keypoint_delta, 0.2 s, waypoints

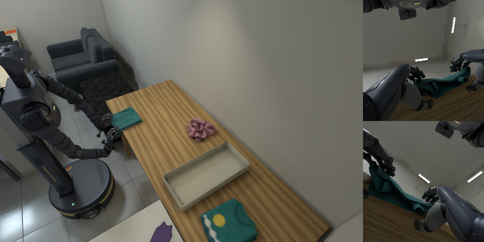R -486 1112 1044, 80 -31 51, -26 -95 -17, 62, tips 15 9 124, 21 86 125, 4 85 125, -12 85 122, -27 80 110. L -559 1113 1160, 96 -23 -15, 26 95 16, 62, tips 15 -9 124, 21 -86 126, 4 -86 126, -13 -87 122, -27 -83 110. Base. Camera 1896, 0 69 72, 100 0 0

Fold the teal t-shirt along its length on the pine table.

R499497499495480497505520504t500511500i500487500m500488500r500488500l500499499 L500497499495482497505518503t500489500i500511500m500512500r500512500l499503500 B500500500
